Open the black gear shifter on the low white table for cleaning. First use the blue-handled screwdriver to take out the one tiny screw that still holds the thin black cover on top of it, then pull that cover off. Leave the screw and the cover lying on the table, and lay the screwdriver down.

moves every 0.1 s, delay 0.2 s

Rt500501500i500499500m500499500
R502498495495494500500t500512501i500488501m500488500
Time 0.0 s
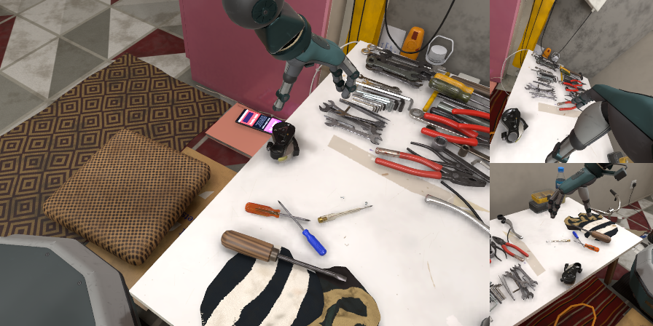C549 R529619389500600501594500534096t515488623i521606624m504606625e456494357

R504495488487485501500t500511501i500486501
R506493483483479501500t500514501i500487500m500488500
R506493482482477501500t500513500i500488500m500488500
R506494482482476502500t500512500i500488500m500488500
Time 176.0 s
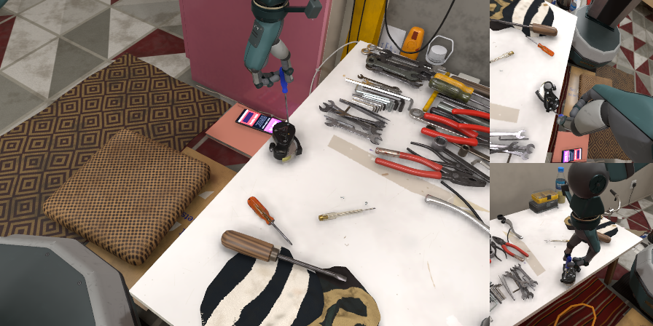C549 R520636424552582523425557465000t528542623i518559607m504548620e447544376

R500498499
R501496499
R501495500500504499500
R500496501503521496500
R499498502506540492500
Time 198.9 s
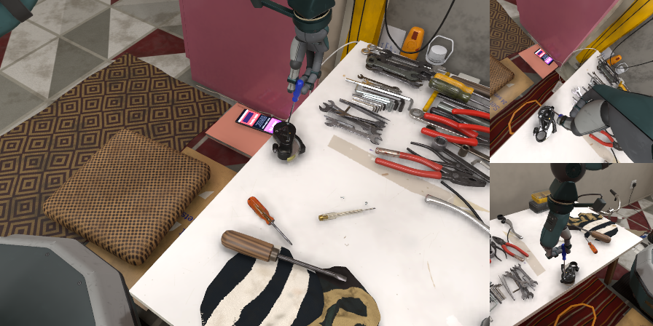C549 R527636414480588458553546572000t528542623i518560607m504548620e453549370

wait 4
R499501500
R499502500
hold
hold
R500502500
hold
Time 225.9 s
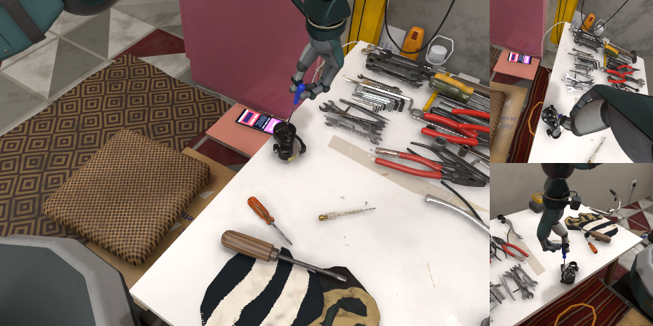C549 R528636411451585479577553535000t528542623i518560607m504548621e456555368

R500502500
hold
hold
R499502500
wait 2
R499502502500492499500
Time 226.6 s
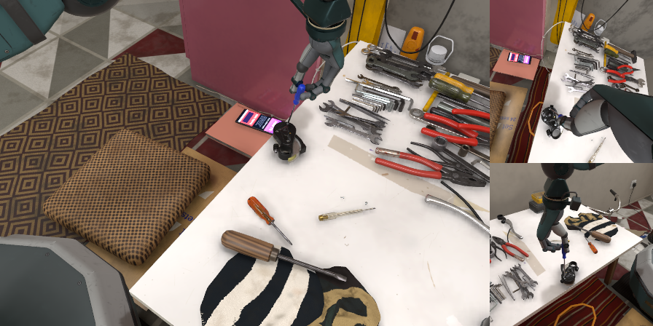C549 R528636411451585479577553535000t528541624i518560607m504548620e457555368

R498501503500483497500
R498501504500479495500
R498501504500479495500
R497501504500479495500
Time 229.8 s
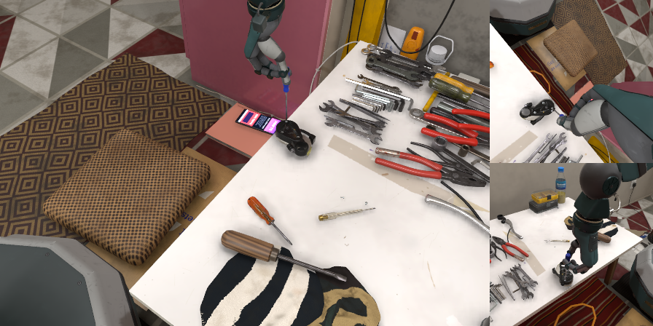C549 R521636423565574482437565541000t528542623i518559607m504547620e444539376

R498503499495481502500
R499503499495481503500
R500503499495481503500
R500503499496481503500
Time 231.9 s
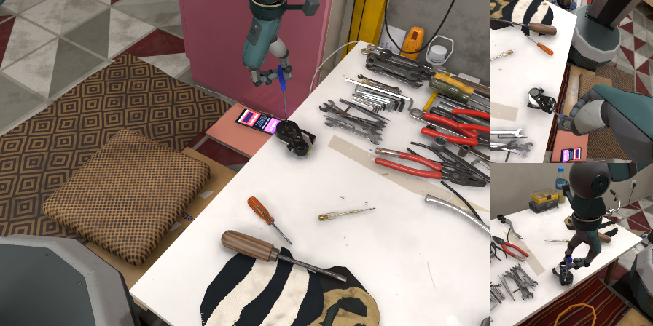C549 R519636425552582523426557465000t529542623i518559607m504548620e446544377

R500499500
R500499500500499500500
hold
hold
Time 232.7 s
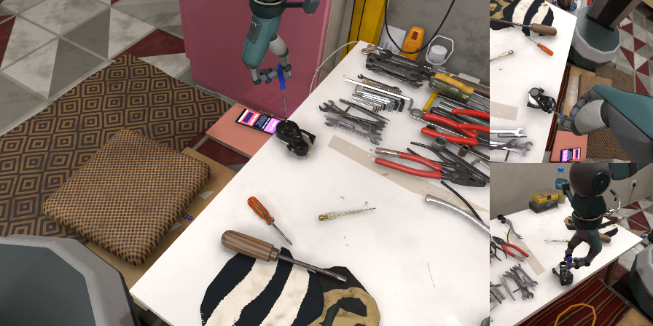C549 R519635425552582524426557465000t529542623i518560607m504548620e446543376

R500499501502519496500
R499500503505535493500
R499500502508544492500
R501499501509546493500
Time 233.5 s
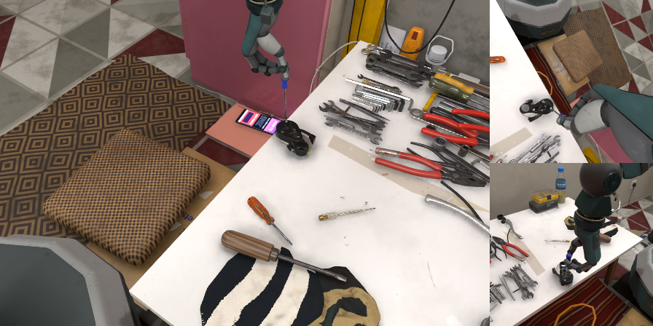C549 R521634424564575483435565538000t529542623i518560607m504548620e444539376

R509499494511549502500
R510498492511549503500
R510499492510549505500
R509500492508546507500
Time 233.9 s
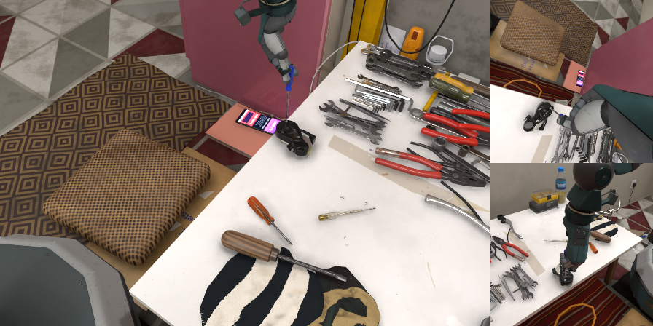C549 R524633420541580456478555581000t529542623i518560607m504548621e445540374

R506501494505530505500
R502502498
R500503499
R500503500
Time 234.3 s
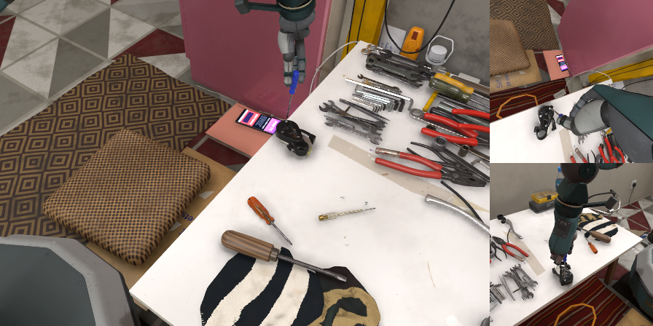C549 R526634418509587451520547586000t529542623i518560607m504548621e449543372

R500501500
hold
hold
hold
hold
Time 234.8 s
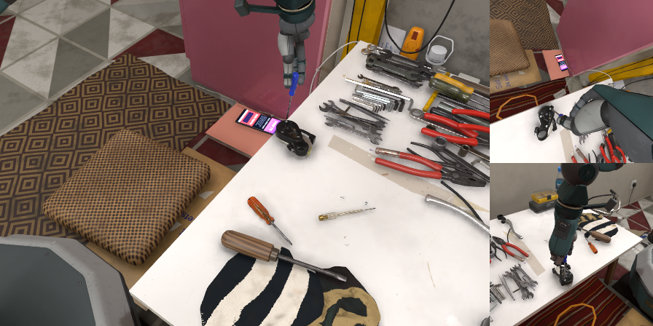C549 R525634417509587451520547586000t529542623i518560607m504548621e449544372

R500500500
R501501500499500501500
hold
hold
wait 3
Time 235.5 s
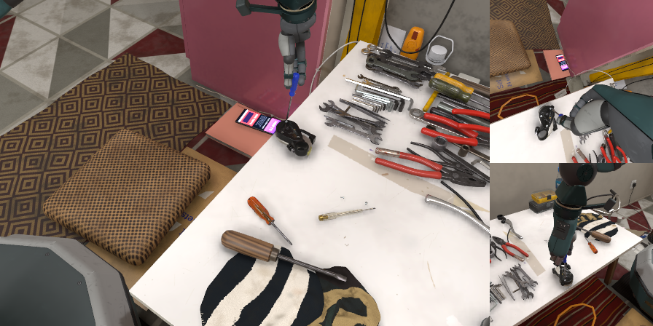C549 R526635417509586450519547586000t529542623i518560607m504548621e450545373

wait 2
R500501500
R500502500
R500502500
R500502500
hold
R500502500
hold
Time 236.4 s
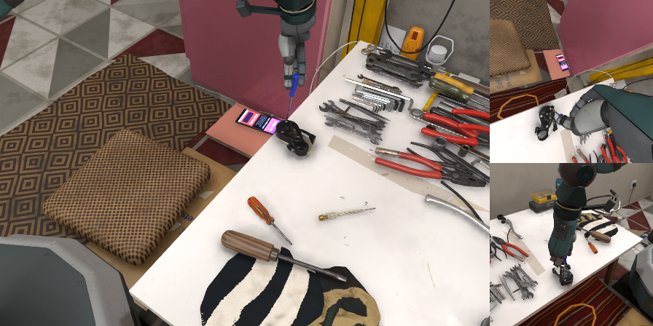C549 R526635417509586450519547586000t529542623i518560607m504548620e450545373

hold
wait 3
R498502501499492499500
R496502503498484498500
R495502504497481497500
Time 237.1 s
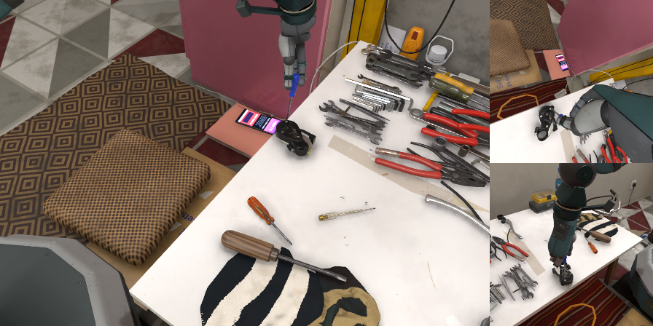C549 R526635418509586450518547586000t529542623i518560607m504548620e450545373

R495502504497480497500
R495502504496480497500
R495502503496480498500
R496502503496480498500
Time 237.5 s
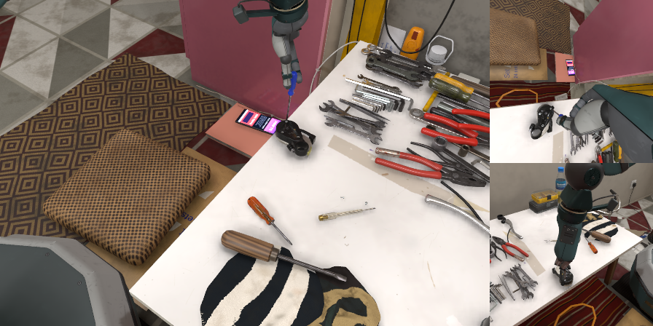C549 R525635419527583452497551586000t529542623i518560607m504548620e448543374

R496502503496480498500
R496502503496480498500
R496502503496480498500
R495503503496480499500
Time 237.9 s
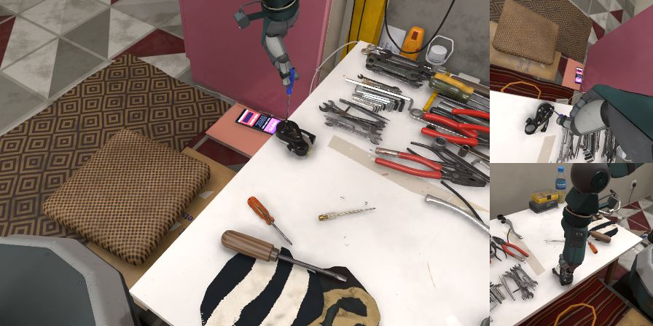C549 R524635421542580457475556579000t529542623i518560607m504548620e446542374

R495503503495480499500
R496502502495480499500
R497502502495480500500
R496503502495480500500
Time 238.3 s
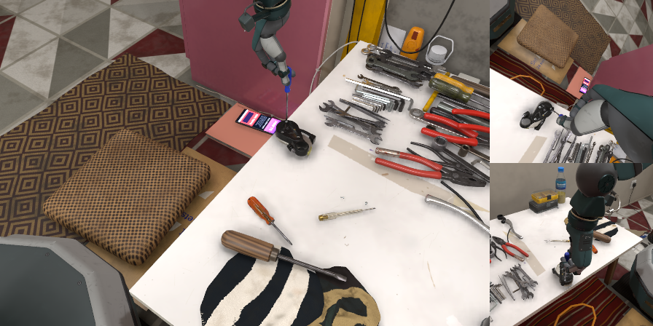C549 R522635422555577467455561565000t529542623i518560607m504548620e445540375

R496503502495480500500
R497502501495481500500
R497502501495481501500
R497502501495481501500
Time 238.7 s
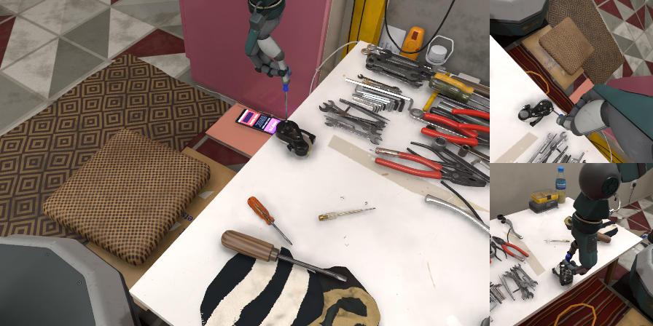C549 R521636424563575479439565546000t529542623i518560607m504548620e444540376

R498503501496481501500
R498502500496481502500
R498502500496481502500
R498502500496481502500
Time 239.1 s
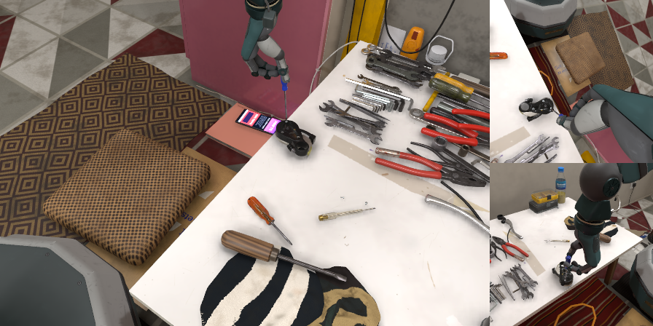C549 R521636425566574492429566524000t529542623i518560607m504548620e444540376

R499502500496481503500
R499502499496481503500
R500502499496481503500
R500502499496481503500
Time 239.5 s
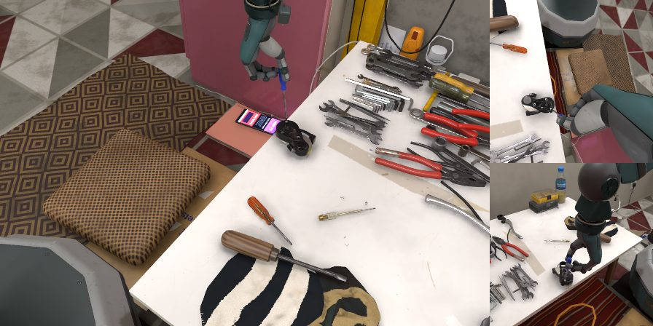C549 R520636425564577505423564500000t529542623i518560607m504548620e444541377

R500502499497481504500
R500501499497482504500
R501501498497483504500
R501501499498489502500
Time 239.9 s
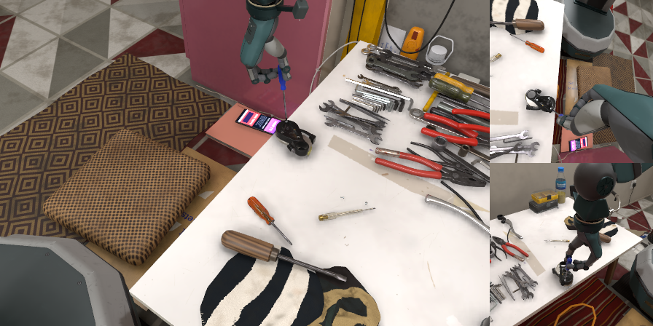C549 R519636425557580518424560476000t529542623i518560607m504548620e445542377

hold
R500502500500499500500
hold
hold
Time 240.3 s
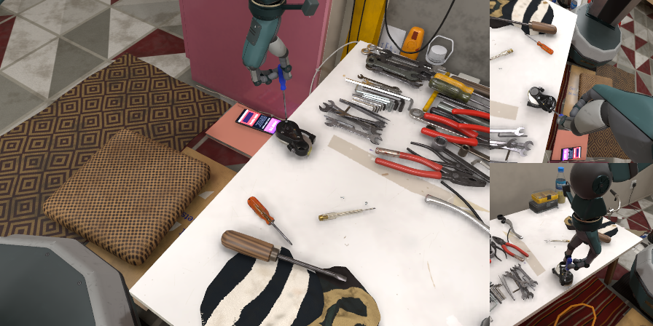C549 R520636425553582524426558465000t529542623i518560607m504548620e446544377

R500500500
R500498500
R500496500
R500495500500503499500
R500496501503521496500
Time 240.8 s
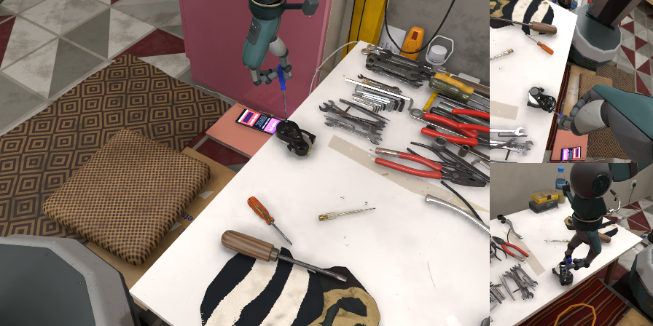C549 R519636425552582524426558465000t529542623i518560607m504548621e446544377

R499498502506540493500
R500499502509549493500
R503499500510552494500
R506499498511553496500
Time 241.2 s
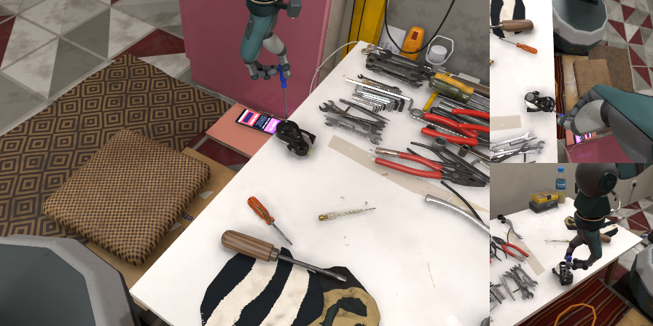C549 R520634425564577506423564498000t529542623i518560607m504548621e444541376

R507498497512554498500
R508498495512554500500
R510498493512554502500
R511498492511555505500
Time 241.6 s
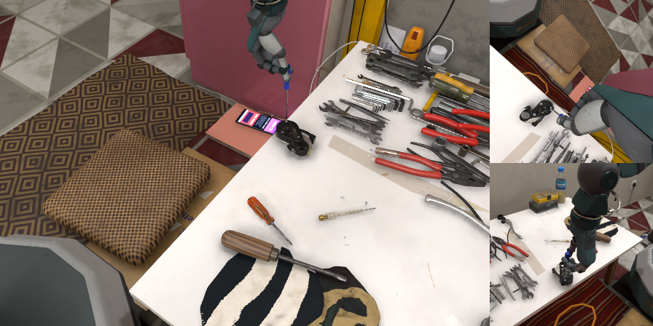C549 R522634423557576469450562560000t529542623i518560607m504548621e444539375

R511499491510556507500
R511500490508556508500
R510500490507552508500
R506502494504533505500
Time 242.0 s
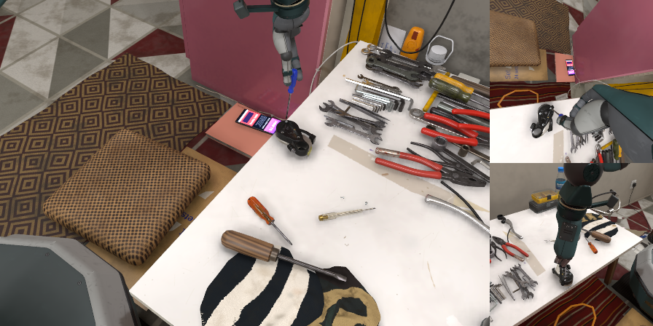C549 R525633418517585450509549587000t529542623i518560607m504548621e448543373

R502503497502513502500
R500502500
R500502500
R500502500500499500500
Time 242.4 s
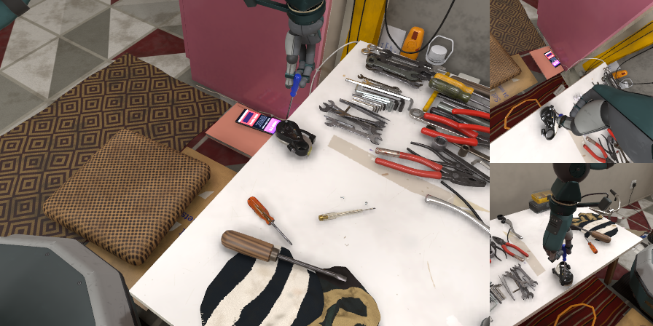C549 R526634416491588453540546579000t529542623i518560607m504548621e451547372

hold
hold
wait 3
R499500499
R499501499
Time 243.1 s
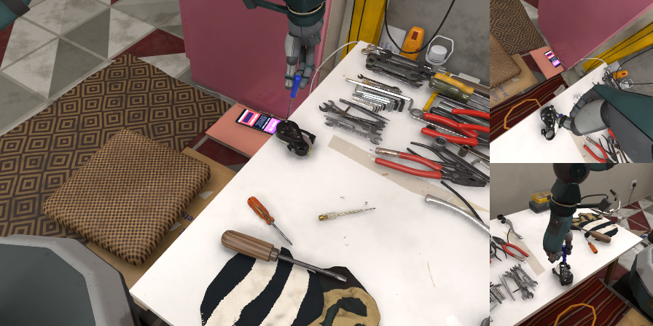C549 R526635416492588453539546580000t529542623i518560607m504548621e451548372

hold
R500501500
R500502500
hold
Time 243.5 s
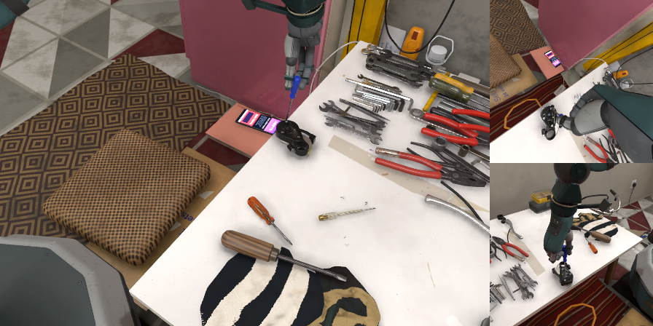C549 R526635416492588453539546580000t529542623i518560607m504548621e451547372

R500503500
hold
hold
hold
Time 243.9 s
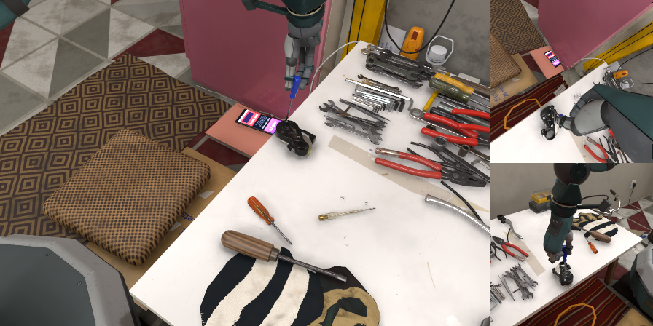C549 R526635416492588453539546580000t528542624i518560607m504548620e451547372

hold
hold
R500501500
R500499500
R500498500
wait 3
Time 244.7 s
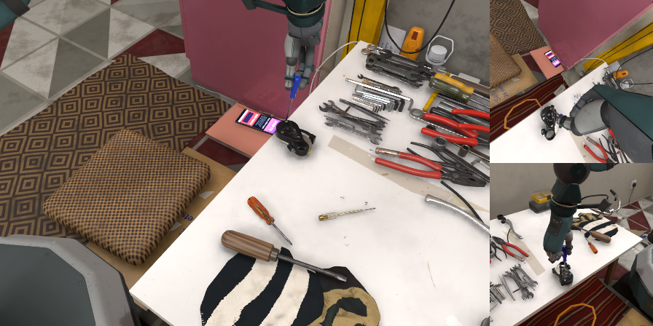C549 R526635416491588453539546580000t529542623i518560607m504548621e451547372

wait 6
R501500500
hold
R500501500
R500502500
R500503500
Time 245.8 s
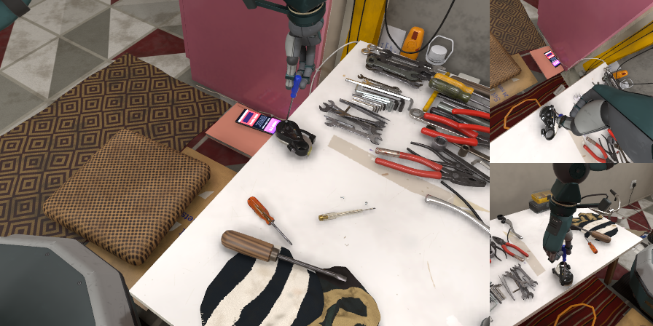C549 R527635416492588453539546580000t529542623i518560607m504548621e451548372

hold
R499502500
hold
R500502500
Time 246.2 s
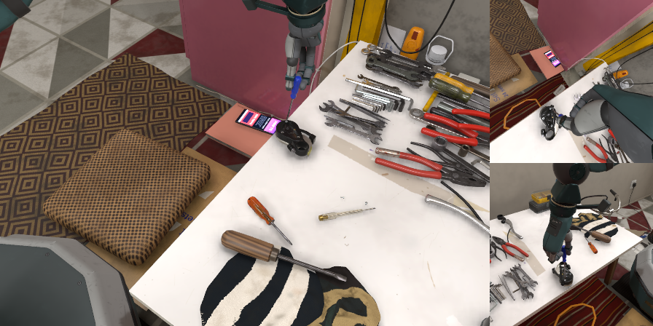C549 R526636416492588453539546580000t529542623i518560607m504548620e452548372

hold
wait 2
R498502502499492499500
R496502503498483497500
R495502504498479496500
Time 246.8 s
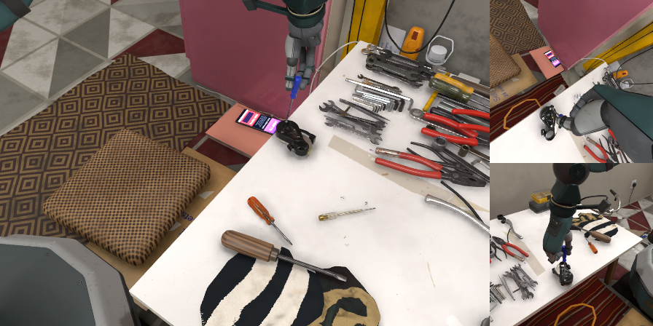C549 R527636416492588453538546580000t528542624i518560607m504548620e452548372

R496501504497479496500
R496502505497479497500
R496502504497478497500
R495502504497478497500
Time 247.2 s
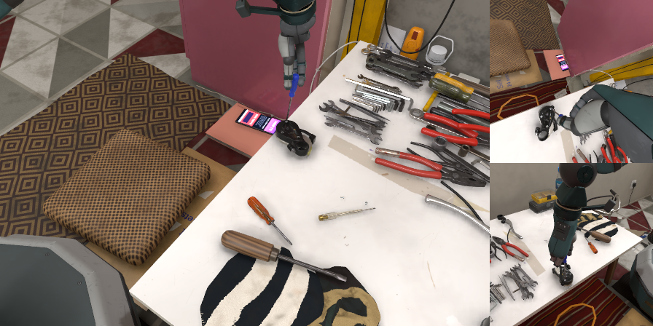C549 R526635418511586450516548586000t528542624i518560607m504548620e450545373

R495502504497479497500
R495502504496479497500
R496502503496479498500
R496502503496479498500
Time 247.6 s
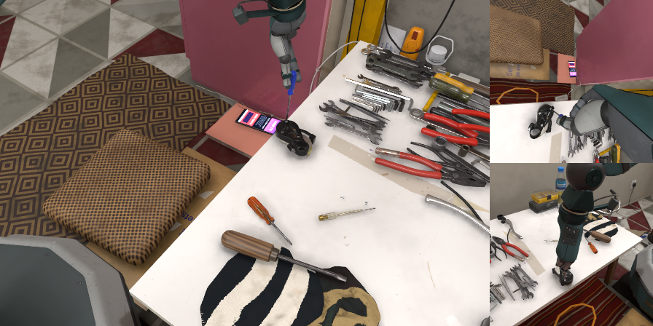C549 R524635420530583453492552585000t529542623i518560607m504548620e448543374

R496503503496479498500
R495503503496479498500
R495503503495479499500
R496503503495479499500
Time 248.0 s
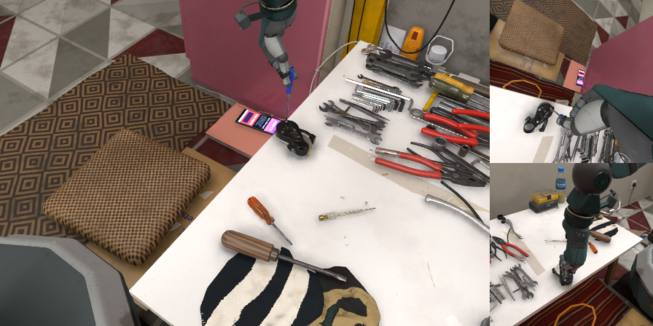C549 R523635421546579459469557576000t529542623i518560607m504548620e446541375

R497503502495479499500
R496503502495479500500
R496503502495479500500
R497503501495480500500
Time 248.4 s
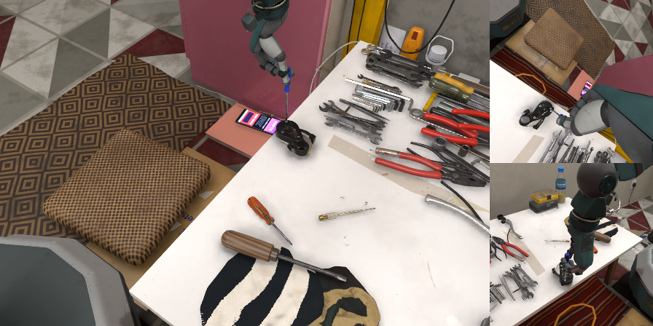C549 R522635423558576470449562560000t529542623i518560607m504548620e445540375

R497502501495480501500
R497502501495480501500
R498503501496479501500
R498503500496479501500
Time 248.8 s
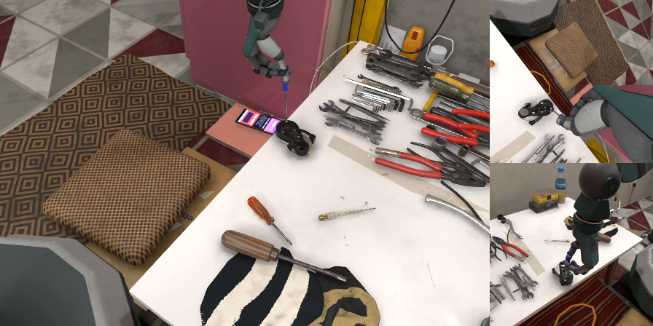C549 R521636424564575483435565538000t529542623i518560607m504548620e444540376

R498502500495480502500
R498502500495480503500
R499502500496480503500
R500502499496480503500
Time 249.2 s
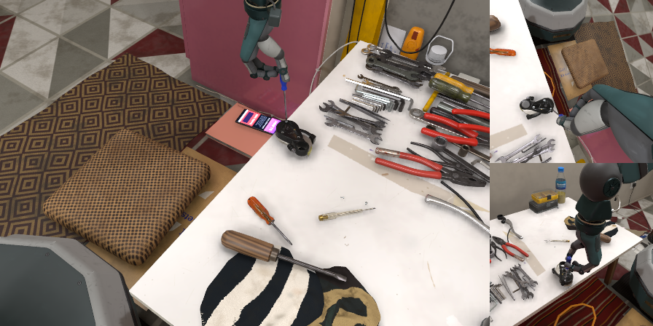C549 R520636425566575497426565514000t529542623i518560607m504548620e444540376

R500502499496481503500
R500502499497481503500
R500502499497481503500
R501501499497481504500
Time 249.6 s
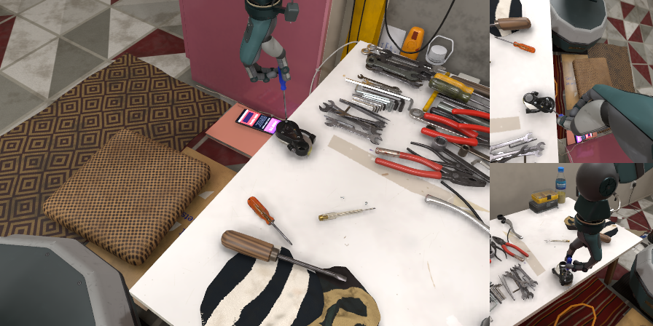C549 R519636425561578511423562489000t529542623i518560607m504548620e445542377

R501501498497482504500
R501502499498488503500
hold
hold
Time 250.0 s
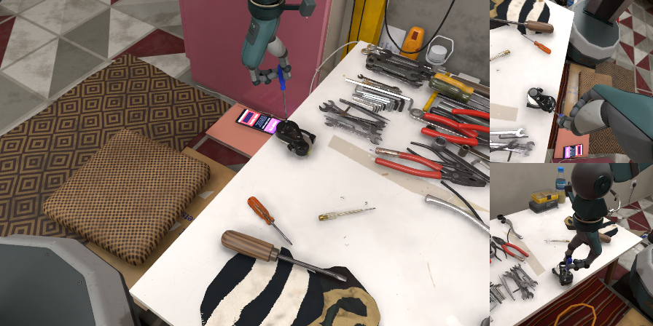C549 R519636425553581523426558467000t529542623i518560607m504548620e446543377

hold
R501500499
R501498499
R501496500
R500494500501503499500
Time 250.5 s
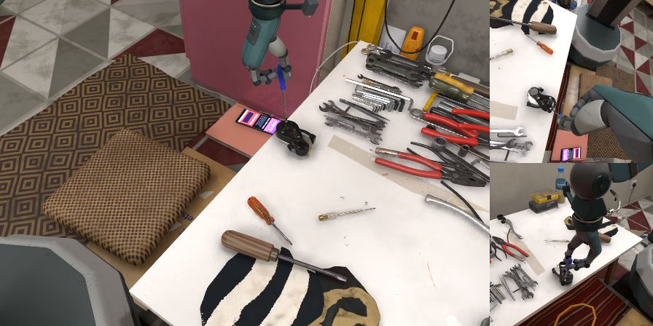C549 R519636425552582524426557465000t529542623i518560607m504548620e446544377

R499495501503519496500
R499498502505536493500
R501500502508545493500
R502499501509546494500
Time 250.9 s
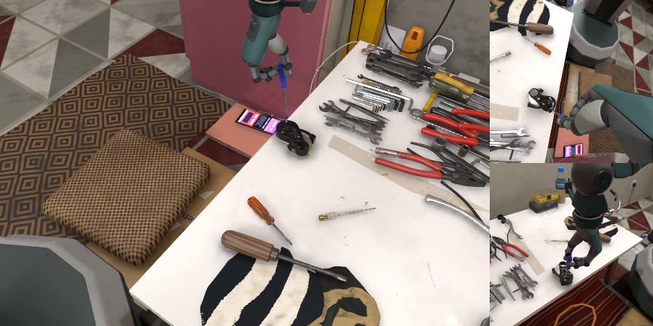C549 R520634425557580519424560474000t529542623i518560607m504548621e445542376

R504499499510547496500
R506498498511549498500
R507498496511549500500
R508498495511549501500
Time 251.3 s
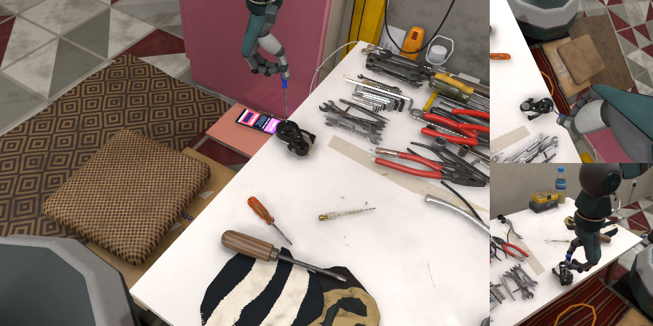C549 R521634424565575487432566532000t529542623i518560607m504548621e444539376

R509498493510550503500
R510499492510550505500
R510500492509550506500
R510500491508547506500
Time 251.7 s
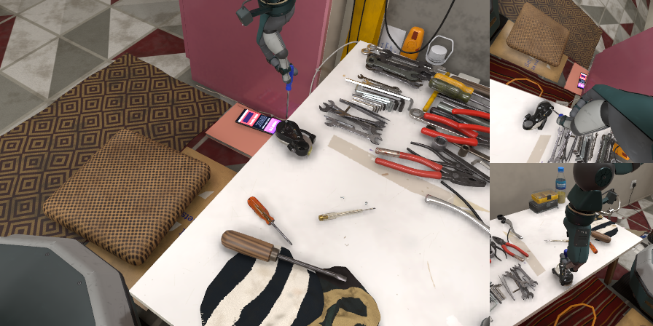C549 R523633421548578460466558574000t529542623i518560607m504548621e446541374

R506501494505530504500
R502502498502512502500
R500503500
hold
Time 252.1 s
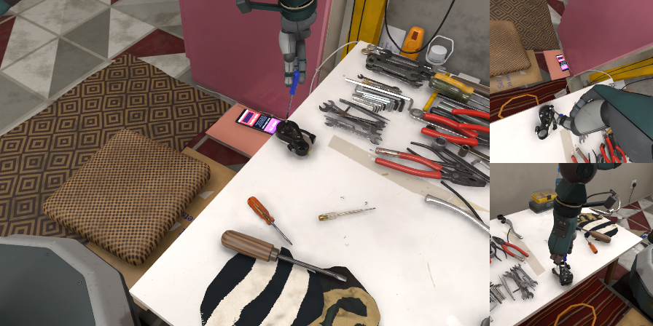C549 R526634417507587450521547586000t529542623i518560607m504548621e449545372

R500502500
hold
hold
hold
